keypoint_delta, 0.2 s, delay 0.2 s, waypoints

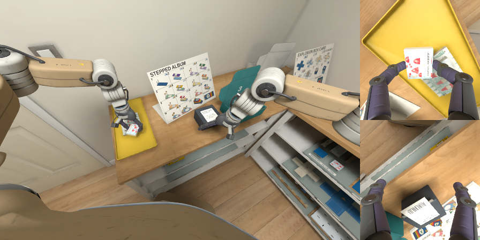R 167 482 321, -22 97 15, -95 -24 18, 126, tips 0 -75 146, 0 74 147. L -244 509 364, 0 100 0, -98 0 20, 46, tips 0 30 146, 0 -32 146. Base. Head 12 50. Camera 573, 0 77 64, 100 0 0

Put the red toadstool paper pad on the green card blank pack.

R499500500502500502502501501t500500500i500500500 L453500576516499466482500533t500488497i500517496 B500500500
